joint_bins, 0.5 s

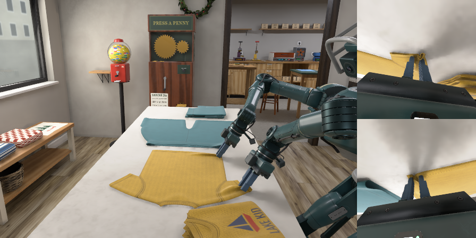R joints 105 31 -117 106 -115 61 -96, 536 -117 817, 51 0 -86, -1 100 0, 14. L joints 113 35 -125 123 -118 68 -73, 464 159 817, 50 11 -86, -22 98 0, 14. Torso joints 265. Base. Camera 607 1013 1296, 10 -96 -27, -99 -10 0

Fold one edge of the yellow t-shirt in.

127 125 129 127 128 129 130 0 128 127 129 128 129 128 129 16 128 128 128 128
